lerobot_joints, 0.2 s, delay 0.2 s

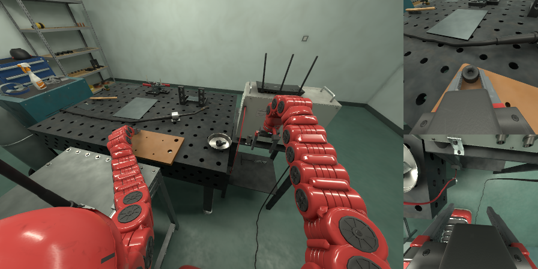R joints 18 35 -13 2 6 -36 8, 718 -158 107, 0 0 -100, 0 -100 0, 80. L joints 22 22 14 9 28 -17 -20, 745 648 42, 72 39 -57, 48 -88 0, 39. Torso joints 606. Camera 167 24 631, 73 19 -66, 26 -97 0
{"right_j1.pos": 18.4, "right_j2.pos": 34.5, "right_j3.pos": -12.7, "right_j4.pos": 1.7, "right_j5.pos": 6.3, "right_j6.pos": -36.3, "right_j7.pos": 8.4, "right_grip.pos": 100, "left_j1.pos": 21.5, "left_j2.pos": 21.8, "left_j3.pos": 13.8, "left_j4.pos": 8.8, "left_j5.pos": 28.4, "left_j6.pos": -16.7, "left_j7.pos": -20.0, "left_grip.pos": 49, "t1.pos": 606.0}

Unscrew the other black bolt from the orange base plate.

{"right_j1.pos": 19.2, "right_j2.pos": 34.4, "right_j3.pos": -13.2, "right_j4.pos": 1.9, "right_j5.pos": 6.4, "right_j6.pos": -36.5, "right_j7.pos": 8.8, "right_grip.pos": 100, "left_j1.pos": 4.2, "left_j2.pos": 25.7, "left_j3.pos": 17.3, "left_j4.pos": 2.7, "left_j5.pos": -13.9, "left_j6.pos": -12.6, "left_j7.pos": 25.8, "left_grip.pos": 61, "t1.pos": 605.9}
